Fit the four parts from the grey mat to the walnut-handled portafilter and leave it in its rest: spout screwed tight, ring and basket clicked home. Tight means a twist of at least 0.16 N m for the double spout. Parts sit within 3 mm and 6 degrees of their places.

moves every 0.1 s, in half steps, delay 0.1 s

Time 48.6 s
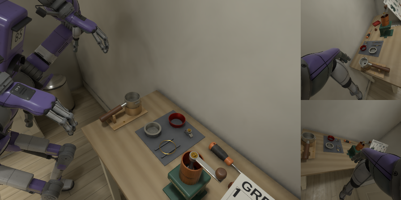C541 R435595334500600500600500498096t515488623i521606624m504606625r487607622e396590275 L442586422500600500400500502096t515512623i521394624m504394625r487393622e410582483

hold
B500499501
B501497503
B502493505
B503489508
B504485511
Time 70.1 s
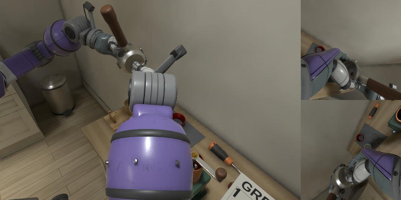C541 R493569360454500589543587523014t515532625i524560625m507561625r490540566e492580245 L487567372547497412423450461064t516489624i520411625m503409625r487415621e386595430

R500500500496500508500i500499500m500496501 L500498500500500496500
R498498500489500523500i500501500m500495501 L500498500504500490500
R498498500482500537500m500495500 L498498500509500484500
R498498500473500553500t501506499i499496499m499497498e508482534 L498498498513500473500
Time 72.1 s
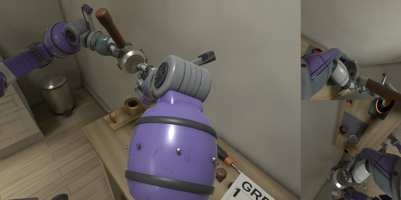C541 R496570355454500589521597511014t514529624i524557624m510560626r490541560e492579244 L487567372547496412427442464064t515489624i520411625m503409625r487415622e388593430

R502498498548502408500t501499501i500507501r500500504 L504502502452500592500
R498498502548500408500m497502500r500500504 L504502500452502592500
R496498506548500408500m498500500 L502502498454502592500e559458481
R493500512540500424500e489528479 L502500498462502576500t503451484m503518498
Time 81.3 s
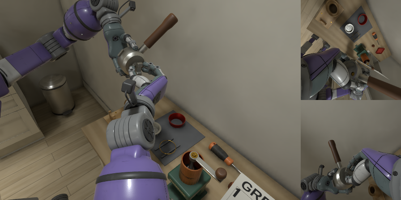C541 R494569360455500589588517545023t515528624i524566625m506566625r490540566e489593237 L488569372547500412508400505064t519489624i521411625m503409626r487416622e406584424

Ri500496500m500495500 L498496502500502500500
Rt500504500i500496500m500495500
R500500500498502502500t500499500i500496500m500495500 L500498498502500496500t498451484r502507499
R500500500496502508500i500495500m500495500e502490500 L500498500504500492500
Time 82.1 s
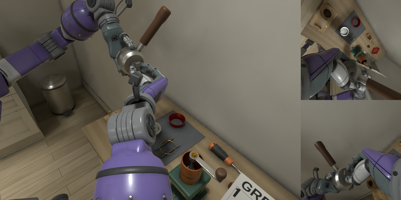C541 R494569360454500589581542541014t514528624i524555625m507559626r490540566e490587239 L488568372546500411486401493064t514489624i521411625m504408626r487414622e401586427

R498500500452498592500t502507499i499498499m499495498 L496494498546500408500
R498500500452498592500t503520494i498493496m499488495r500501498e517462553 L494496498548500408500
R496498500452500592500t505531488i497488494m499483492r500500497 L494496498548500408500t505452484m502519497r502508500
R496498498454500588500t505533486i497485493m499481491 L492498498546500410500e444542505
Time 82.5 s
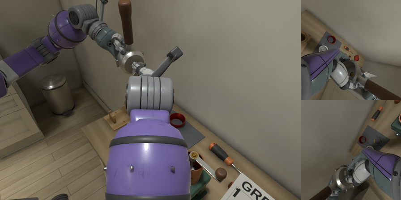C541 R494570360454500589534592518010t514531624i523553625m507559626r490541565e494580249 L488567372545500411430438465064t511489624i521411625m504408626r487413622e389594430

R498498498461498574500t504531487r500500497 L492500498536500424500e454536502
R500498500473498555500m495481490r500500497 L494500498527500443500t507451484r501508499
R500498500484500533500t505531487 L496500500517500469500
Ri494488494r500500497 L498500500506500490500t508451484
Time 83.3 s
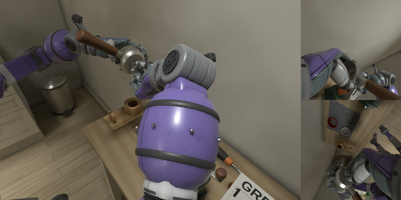C541 R493570360454500589484598492008t513532624i524552625m510558626r490540558e495578258 L486567371545500411411490455064t514489624i522411625m505409625r488414621e382600430

R507500486506500492500t500499500i501500500m500501500r500500501 L502498500494500508500
R511500477513500477500t500499500i501501500m501501500 L502498502487500523500
R515500473520500459500t500498499i500501499m501502499 L502498504480498541500
R511500479533500436500t500497500i500501499m501503500e487512441 L504498504469500566500
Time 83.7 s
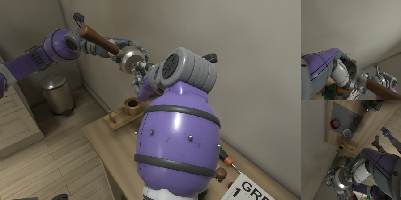C541 R495570357454500589496600498011t513531624i526555625m510559626r490540559e494579252 L487567371545500411413478456064t514489624i522411625m505409625r488414621e384598430

R507500488542500418500t500494500i500507500m500507500r500500501e483518433 L506498502458500584500
R504500494548502408500t501496501i500510501m498506500r500500504e479524431 L506498502452500592500
R502500498548502408500t501499501i499509501r500500505 L504500502452500592500
R498500502548500408500m497501500r500500505 L502502502454500590500
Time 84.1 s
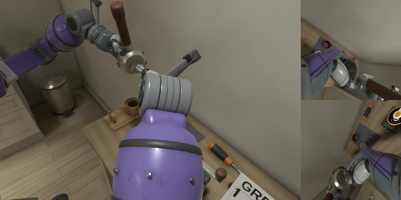C541 R496570355454500589551582526023t513526624i525562625m510566625r490540562e490584239 L488567372545500411444422472064t515489624i521411625m504409625r488414621e395590428

R496498506546500410500t501502500i499502500m497500500 L502502500454500588500t506451484m501518498r501508500
R493500512539500426500 L502502500463500574500
R489500519529500445500r500500501 L502500500473500555500
R487500523517500469500 L502500500483500531500
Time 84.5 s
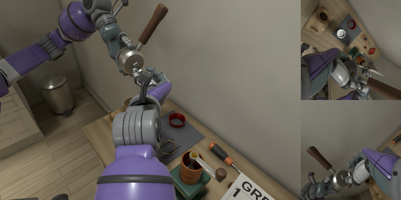C541 R496569357454500589585529544023t514527624i524565625m506566625r490540565e488592235 L488568372546500411498400499064t519489625i521411625m504409625r488415622e405584425

R487498521509500486500 L500500498491500514500
R493500512 Lt499451484
hold
R500500500500500500500
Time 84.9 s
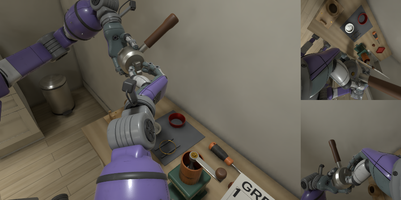C541 R494569360454500589587518545023t514527624i524565625m506566625r490540566e489594237 L488568372546499411509401505064t520489625i521411625m504409625r488416622e406584424

hold
Lt498451484
Rt501503500i500497500m500497500 L500498502500500500500
Rt501505500i500495500m500495500
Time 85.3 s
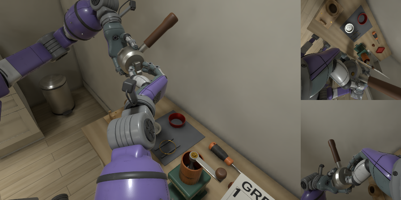C541 R494569360454500589587517545022t515528624i524565625m506566625r490540566e489594237 L488568372546499411509400505064t518489625i521411625m504409625r488415622e407584424

Ri500495500m500495500
Rt500504500i500495500m500494500 L500500498t498451484
Rt500499500i500495500m500497500 L500500498500498498500
R500500500498500502500i500495500m500500499 L500498500502498496500
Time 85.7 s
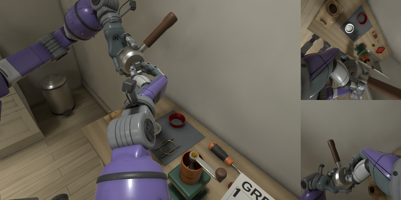C541 R494569360454500589587518545014t514530625i524558626m506561626r490540566e489594237 L488568372546499411509400505064t517489625i521411625m504409625r487415622e406584424

R498500500496500508500i500494500 L498498500504500492500e490494504
R500500500487500525500i500494500 L498496498513500475500
R500500500478500543500t501507499i499497499m500497499 L498496500522500457500
R498500500465500566500t503520494i498493496m499490496r500500498e511458518 L498494500533500432500
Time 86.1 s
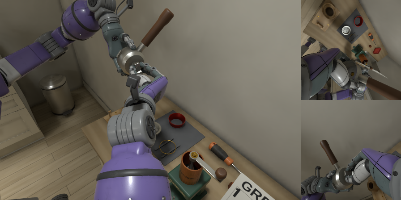C541 R494569360454500589584531544015t514528625i524553626m506563625r490540566e489592238 L488568372546500411497400499064t516489625i521411625m504409625r487414622e404584425

R498500500456500582500t505532487i497489493m499484493r500500497 L498494500542500416500
R498500500452500590500t505534485i496486493m499483492 L496494500546500410500
R498500500452500594500i496485493m499483492r500500497 L494494500548500406500
R498500498452500592500i496484493r500500497 L494496498548500408500
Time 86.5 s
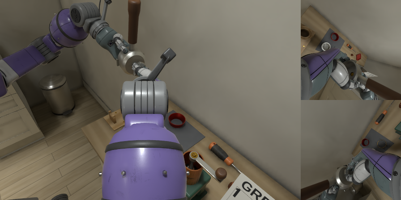C541 R494570360454500589543588522009t514533624i523554625m507560625r490540563e493583247 L488567372546499411437430468064t513489624i521411625m504408626r487414622e391592429

R498500498452500590500t505531486i497483492 L492496498546500408500e446542505
R498498498462498576500r500500497 L492498498538500422500e456536502
R498498500471498557500 L494500500529500443500t506451484r502508499e470528499
R500498500483500531500 L498500500516498467500
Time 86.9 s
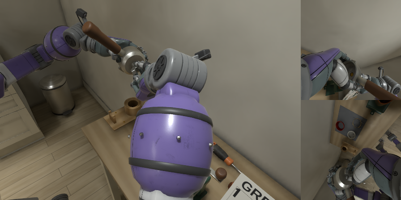C541 R493570360454500589489599494009t515533624i525554625m506560625r490540559e495579257 L486567371545500411412485455064t511489624i521412625m504409626r487413622e383600430

R502498498494500510500r500501498
R500500498 Lt508451484
hold
R500500498t503524491i496488495m499488495
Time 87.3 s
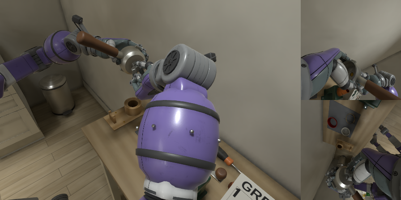C541 R493570360454500589484598492009t515533624i525554625m506560625r490541557e495579258 L487567371546499411411491454064t512489624i521412625m504409626r488413621e382601429

R504500492502500496500t501508498i498496499m500496499 L500500502498500504500
R507498484506500492500t500499500i500501500m500501500r500500501 L500500500494500510500t508450483m501518497r501508500
R511498477513500477500m500501500 L502498502487500525500
R515500473520502459500t500498500i501500499m500502499e492504452 L502498504478500541500
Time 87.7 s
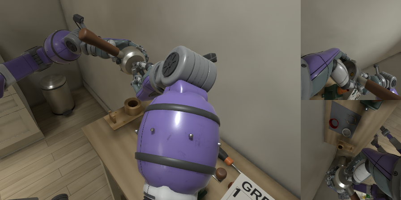C541 R494570358454500589492600496012t515532624i525557626m506561625r490541558e495580255 L487567371546499411412482455064t513489624i521412625m504409625r488414622e383600429

R511500479533502434500t500497500i500501499m500503500e487510439 L504498504467500564500
R507500488542500416500t500494500i500506500m500506500r500499501e483522431 L504500502458500584500
R504500494548500408500t500497500i499509500m500503500r500499504e481532437 L504498502452500592500
R502500498548500408500r500499506 L504500500452500594500t508451483
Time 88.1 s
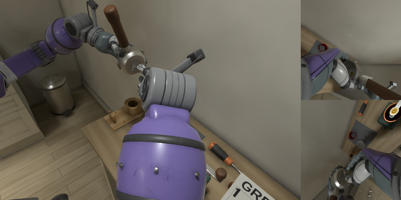C541 R496570355454500589544587522021t515528624i525562625m506566625r490541559e492584242 L488567372546499411438428469064t514489625i521411625m504409625r487414622e391592429

R498498502548500408500i499504500r500500506 L504502500454502592500
R496498506546500410500e482536463 L502502500454502590500
R493498512538500424500r500500502 L502502500461500574500
R489500519529500445500 L502500500473500555500t500452484i498532496r501507499e531474486
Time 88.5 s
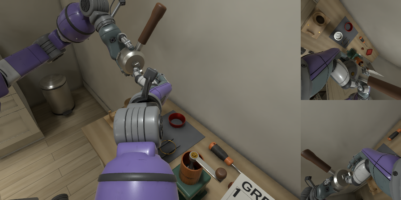C541 R496569356454501589584535542023t515528624i524565625m506566625r490540565e488591235 L488568372546499411493400497063t521488624i521410625m504409625r488415622e403585426

R487500523518500467500 L502498500484500533500
R489500521509500486500 L500498500491500516500
R493500512504500496500 Lt497452484r501507499
hold
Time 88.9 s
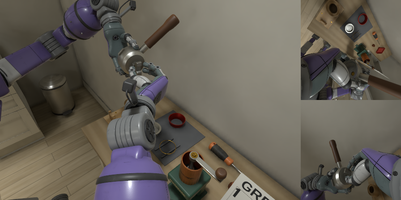C541 R494569360454500589588517545023t515528624i524565625m506566625r490540566e489594237 L488568372546500411510401505063t521488624i520410625m503409625r487416621e406583424

hold
R500500500 Lt497452484r502507500
Rt500501500i500498500m500498500
Rt500504500i500496500m500496500 L500498498502498496500
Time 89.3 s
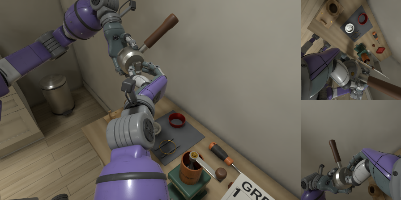C541 R494569360454500589588517545022t515528624i524565625m506565625r490540566e489594238 L488568372546500411509401505064t518488624i520410625m503409625r487415622e406583425

R500502500m500496500 Lt497452484m503519498
Ri500496500m500496500 L500498498
Rt500498500i500496500m500496500 L500500500500500498500
R500500500498500502500i500496500m500496500 L500498498502500496500
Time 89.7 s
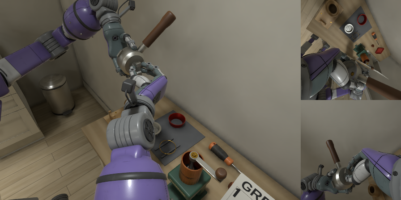C541 R494569360454500589588518545015t515530624i524560625m506561625r490540566e489594237 L489568372547500412507400504064t515488624i521410625m504408625r487414622e405583425

R500500500496500508500i500496500m500498500 L500498498504500492500
R500500500487500525500i500496500m500501500 L500496500513500475500
R500500500478500543500i500495500 L498496500522500457500r502508499
R498500500465500566500i500495500e511458518 L498494500533500432500
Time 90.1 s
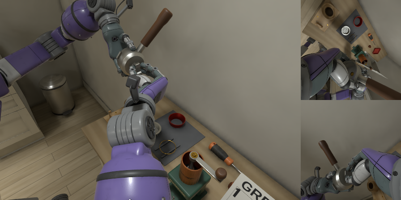C541 R494570360454500589583536543016t514527624i524555625m506561626r490540566e490592239 L489568372547500412491401495064t514488624i521410625m504408625r487413622e402584426

R498500500458500582500 L498494500542500416500
R498500500452500592500t502514497i498496498m500493497r500500499 L496494498546500408500
R496500500452498594500t503526492i497491495m499486494r500500497 L494496498548500406500t504452484i498531496
R496498500452498592500t505534486i496487493m499482491 L494496498548500408500
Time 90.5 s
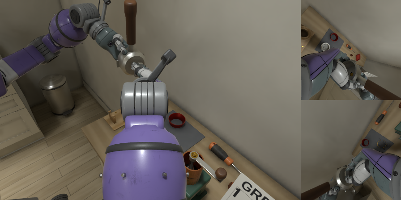C541 R494570360454500589542588522012t514531624i524553625m506561625r490540565e493584247 L488567371546499411435431467064t511488624i521411625m505408626r488412621e391592429

R498498500454500590500t504531487i496485492r500500497 L494498498546500410500t507452484
R498498498462500576500i496483492m499482491r500500497e508478546 L494498498536500424500
R498498498471498557500i497481491m499483492 L494500500527500443500t508451484m501519497
R498496498483498531500i500479491m499485493r500500497 L498500500514498467500
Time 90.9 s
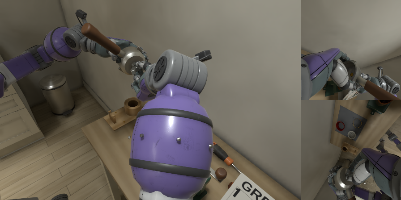C541 R493570360454500589489599495009t515533623i521555625m505558624r490540561e495579257 L487567371545499411412486456064t511489624i521412626m505409626r488413621e383600429

Ri498480491m500486493r500501497
Ri494484492m499485493 Lt508450484i498529496r501508500
R498500498500500500500
Ri495483492m499486493r500501498 L500500502500500502500
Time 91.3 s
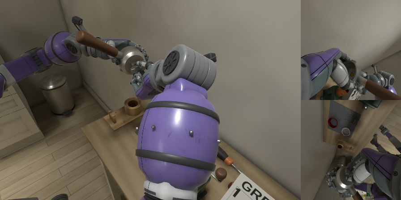C541 R493570360454500589485598492009t515532624i522554625m505558625r490541558e495579258 L487567371545498411411492455064t514490624i521412626m504409625r488414622e382602429

Ri498481491
hold
R500498498t501523491i498485493m500490495r500501499
R502498492502500496500t500508498i501494498m500496499r500500501 L502500502498500504500
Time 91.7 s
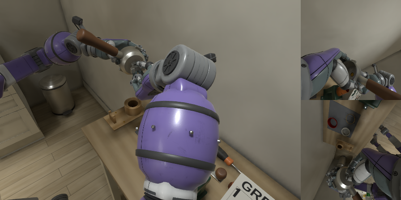C541 R493570360454500589484598492009t515532624i522555625m505558625r490542556e495579258 L486567371545499411411492455064t514490624i521412626m504409625r488415622e382601429

R505500486506500492500t500499500i501500500m500501500 L502498502494500508500
R511500477513500477500t499499500i499501500m500501500r500499501 L502498502487498525500t507450484m501517498e504482506
R515500473522500459500t500498499i499501499m500502499 L504498504478498543500
R513500479533500436500t500498500i499501499m500503500 L504498504467500564500
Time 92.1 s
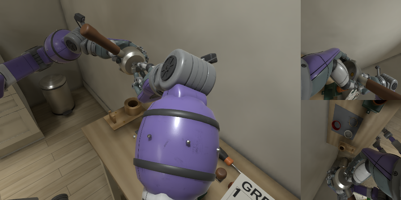C541 R495570357454500589500600500012t515531624i524557626m505559625r490542557e494581253 L487567371546498411414474456064t515489624i521412626m504409625r488414622e384599430

R509498488542500416500t500494500i500506499m500506500r500500501e483518433 L506498502458500582500
R504500494546500408500t500497500i500509500r500499505e479522431 L504500502454500592500
R502500498550500406500t500499500m501504500 L504500502452500594500
R500500502548500408500t500501501r500499506 L502502500452500592500
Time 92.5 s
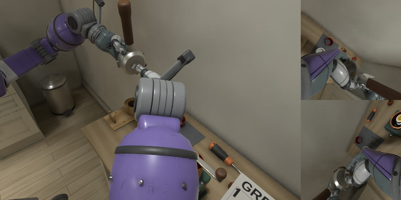C541 R496570355454500589558576530023t515527623i523565625m505565625r490541561e491586240 L488568372547499412450417475064t516489624i521411626m504409625r487415622e394590429

R496500506546500412500i501501500r500500504 L504502500454500588500
R491500512539500426500r500500503 L502500500461502574500
R489500519529500445500r500500502 L502500500473502553500
R487500523518500467500 L500500500484500533500t500451483i499531495m502518497r501507499
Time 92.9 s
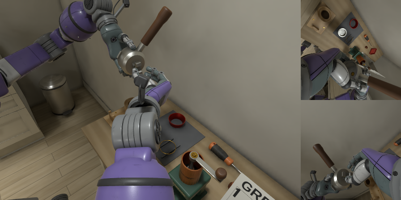C541 R495569357454501589586525544023t515528625i524566625m506566625r490540565e488594236 L488568372547499412500400501064t520488625i520411625m504409625r487415622e405585425

R489500521509500486500e507510518 L500500500493500516500
R493498512504500496500e504502510 Le500494502
Re502500504 L500498498t498451484
hold
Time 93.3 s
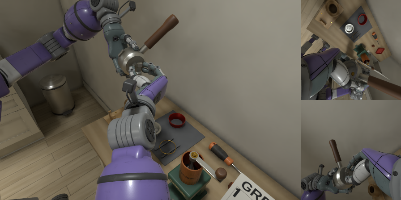C541 R494569360454500589587517545023t515528625i524566625m506566625r490540566e489595238 L488568372547500412508400504064t520488625i521410625m504409625r487416622e406583425

hold
R500502500t500504499i500498500m500498500 L500500500498500498500t498452484
Rt500506499i500496500m500496500 L502500500496502498500
R500502500t500505500i500496500
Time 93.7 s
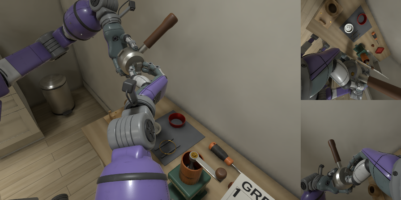C541 R494569360454500589587517545018t515530624i524564625m506564625r490540566e489595238 L489569372546499411507400505064t518488625i521410625m504409625r487415622e406584425

R500500500500502502500i500496500m500496500 Lt498452484
R500500498498502504500t500497500i500496500m500496500 L498498498502500496500
R500500500496500506500i500496500m500496500 L498498498504500492500
R500500500491500516500t500498500i500495500m500496500 L498496500507500484500
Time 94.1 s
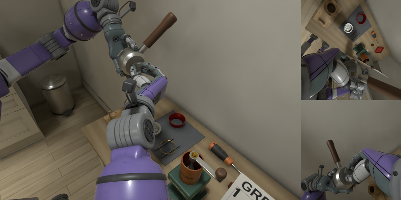C541 R494570360454500589587520545015t515529624i524559625m506559625r490540566e489595238 L489569371546498411505400504064t517488625i521411625m504409625r487415622e405584425

R500500500483500531500i500495500m500496500 L500496502513500471500
R498500500476500547500i500495500m500501500 L500496500522500457500t498452484i499531496r502508499
R498500500471500557500i500495500 L498496500527500447500
R498500500467500564500t501508498i499498499m500496498e513464527 L498494500529500441500
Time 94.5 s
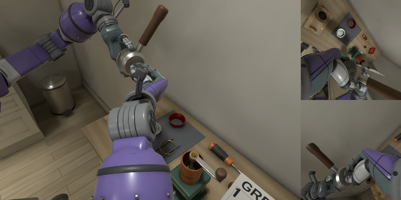C541 R494570360455500589576552539014t514527625i524553625m507560626r490540566e491591241 L489568372545498411477403490064t514488624i521411625m504408625r487413621e401587427

R498500500467500564500t503521494i498493497m499488495r500500498 L498496500529500441500
R498500500473500553500t505532488i496488494m499482492r500500497 L498496498526500451500
R498496500480498539500t505533486i496485493m498481491 L498496500518500463500t505452484r502509500e470510507
R500498498485498529500t504532486i496484492m498481491r500500497 L498498500513500473500
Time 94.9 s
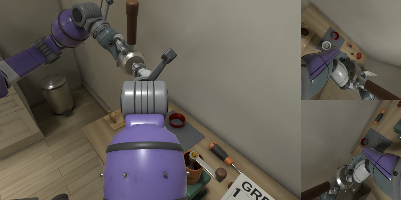C541 R494570360454500589550583525009t514532624i522553625m506559626r490540563e493585246 L488567371545499410445420474064t511488624i521411625m504408625r488412621e394591429

R500500500489500523500r500500497 L498498500509500480500
R498500500489500519500m503481490 L500500502507498484500
R498500500491500518500t509532486i502483492r500500497 L502498502509498484500t507452484i498530496
R496500498491498518500 L502498502509498484500
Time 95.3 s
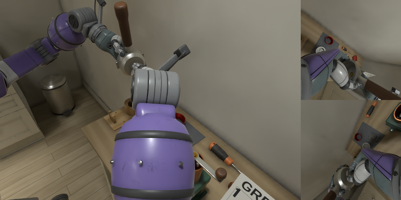C541 R494570360455500589537591518009t509532624i517553625m505558626r490540560e493584249 L488567371544499410435430469064t512489624i521412625m504409625r488413621e391592429

R496500498491498516500 L502498502507500484500
R496500498493498514500r500501498 L500498504505500486500
R496500500494498510500 L502498504504498490500
R496500500496498508500t514532487r500501498 L502498504502498492500
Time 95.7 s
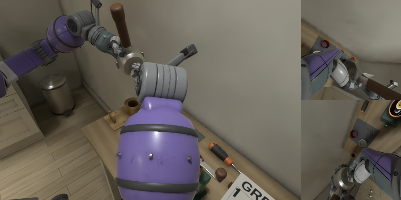C541 R494570360455500589528595514009t506532623i517553625m505558626r490541557e494583251 L488567371544499410429438466064t515490624i520412625m504409625r488414621e390594429

R496500498496498506500 L502498504502498494500
R496502498496498506500t515532486r500501499 L502498504504498494500
R496500498496500506500 L502498504504498494500
R496500500496500508500 L502498504502498494500
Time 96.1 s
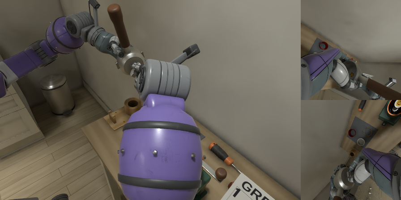C541 R494570360455501589524596512009t507532623i518553625m505558626r490542556e494583251 L487567371544499410427441465064t515490624i520412625m504410625r488415621e389594429

Rt516532486r500501500 L502498504502498494500
R496502498496498506500 L502498504502498494500
R496502498496498508500 L502500504504498494500
R496500498496498508500 L504498504504498492500
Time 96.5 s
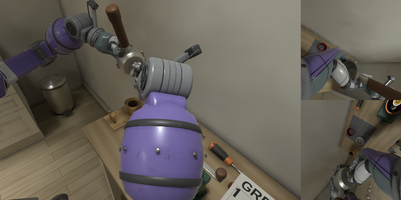C541 R494570360455500589520598510009t507531623i518553624m506558626r490543556e494582252 L487567371544499410425444464064t516490624i520412625m503410625r488415622e389595429

R496500498496498508500t518533486m499481490 L504498504504498492500
R496500498496498506500 L502498504504498492500t501450483i500529496m502516498r501507499
R496500500496498506500i502485493m498480489
R496500500496500508500t514533486m496483491 L502500504502498494500
